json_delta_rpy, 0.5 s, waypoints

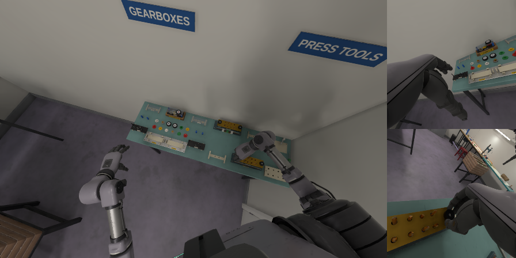R 242 -345 83, 0 0 -100, -18 98 0, 20, tips 13 30 123, 22 66 125, 5 65 124, -11 40 63, -27 38 56. L 436 276 231, 21 -9 -97, -94 24 -23, 96, tips 15 12 123, 26 -105 124, 5 -106 125, -16 -106 122, -40 -102 103. Base. Camera 213 -19 933, 34 -13 -93, -35 -94 0

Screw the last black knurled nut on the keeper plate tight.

{"right": {"position": {"x": -1.8, "y": 2.3, "z": 0.6}, "rotation": {"roll": 0.2, "pitch": 0.5, "yaw": -65.6}, "grip": 0.06, "thumb": {"thumb_x": 4.3, "thumb_y": 16.7, "thumb_z": -5.0}, "index": {"index_x": -1.0, "index_y": -9.0, "index_z": -2.2}, "middle": {"middle_x": 0.0, "middle_y": -7.5, "middle_z": -2.0}, "ring": {"ring_x": -0.1, "ring_y": 0.5, "ring_z": -5.3}, "little": {"little_x": 0.0, "little_y": 0.5, "little_z": -3.1}}, "left": {"position": {"x": -0.3, "y": -0.1, "z": -0.2}, "rotation": {"roll": 0.1, "pitch": 0.0, "yaw": 0.0}}, "base": {"forward": 0.1, "left": 0.1, "turn_left": 0.0}}
